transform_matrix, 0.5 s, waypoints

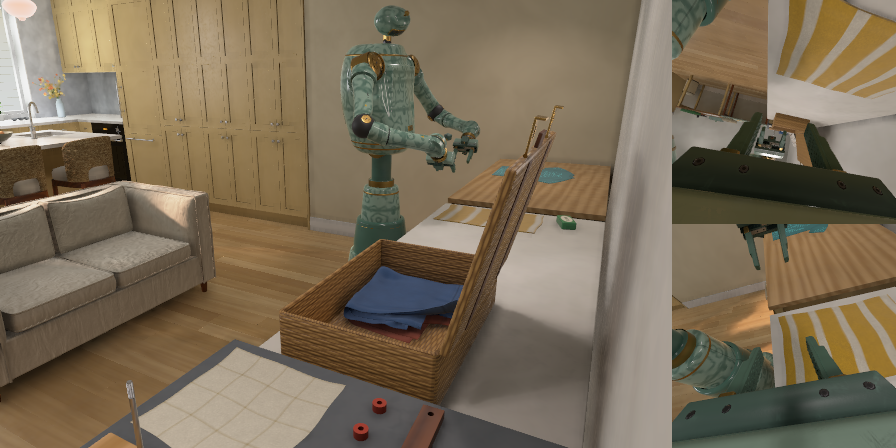R 359 -138 1008, -1 81 -59, 100 0 -1, 60. L 359 100 1009, 0 -81 -59, 100 1 0, 60. Base. Camera 940 -2135 1405, -47 83 -30, 87 49 -1
right matrix: 0.002 1.000 -0.007 0.359 0.592 0.005 0.806 -0.138 0.806 -0.006 -0.592 1.008; gripper: 0.060
left matrix: -0.008 1.000 0.003 0.359 0.585 0.007 -0.811 0.100 -0.811 -0.004 -0.585 1.009; gripper: 0.060
base: 0.000 0.000 0.000

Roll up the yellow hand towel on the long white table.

right matrix: 0.002 1.000 -0.007 0.359 0.592 0.004 0.806 -0.138 0.806 -0.005 -0.592 0.880
left matrix: -0.007 1.000 0.004 0.359 0.585 0.007 -0.811 0.101 -0.811 -0.003 -0.585 0.881
